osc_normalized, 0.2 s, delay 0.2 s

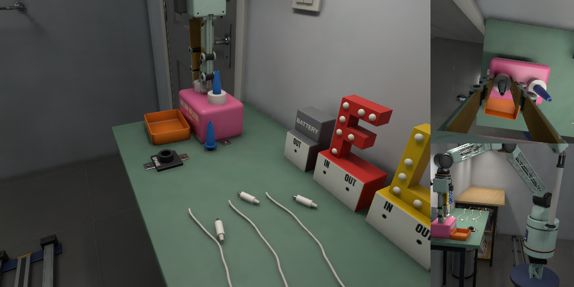R 754 618 125, 0 0 -100, 1 -100 0, 44. Camera 469 -69 369, 36 78 -51, 90 -43 -1

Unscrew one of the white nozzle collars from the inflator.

[0.000, 0.000, 0.000, 0.000, 0.000, 0.000, 0.38]
